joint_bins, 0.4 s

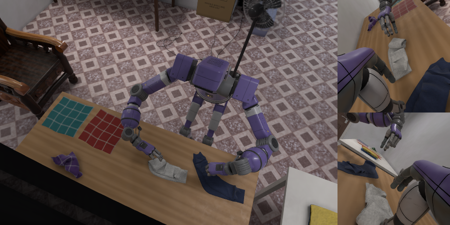R joints 75 48 -49 78 131 -61 -81, 545 -140 881, 10 56 -82, 14 81 57, 67, tips 15 7 124, 24 86 125, 6 91 125, -10 40 66. L joints 81 48 -32 98 90 -89 -37, 512 194 962, 1 0 -100, -26 97 0, 24, tips 15 -19 124, 15 -74 125, 7 -43 74, -10 -40 66. Torso joints 387. Base. Camera 948 116 2184, -47 -21 -86, -43 90 1

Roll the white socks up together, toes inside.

111 146 132 159 121 172 148 135 128 130 128 128 125 128 128 122 128 128 128 128 128 128 128 128 128 128 128 64 128 128 128 128 128 128 128 128 128 128 128 128 128 128 128 128
